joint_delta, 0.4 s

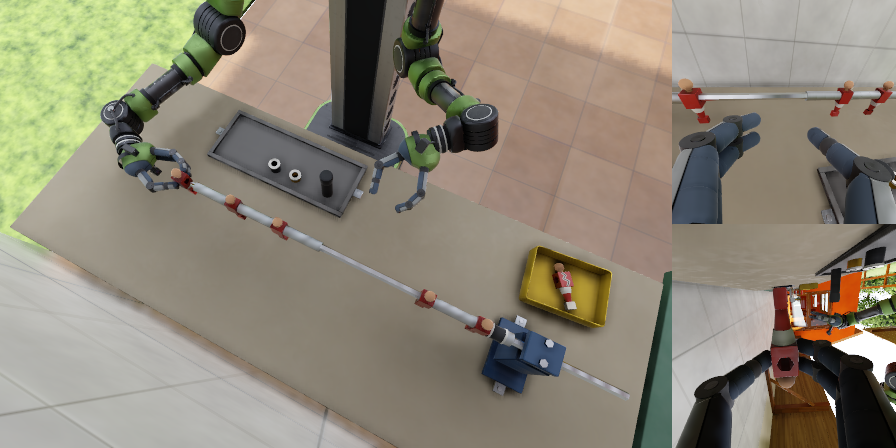R joints 18 23 64 -88 67 -4, 650 -158 127, 1 100 0, -100 1 0, 21, tips 0 -19 145, 12 20 146, -12 19 147. L joints 42 -9 125 79 -101 37, 497 311 179, 92 -19 -34, -20 -98 0, 51, tips 0 35 145, 12 -34 147, -12 -34 147. Torso joints 574. Base. Camera 838 361 889, -31 -16 -94, -45 89 -1

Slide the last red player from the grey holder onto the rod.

R487506495498502489486t500517494i500487495m500485495 L500500500500500500501t500500500i500499500m500500500 B500500500
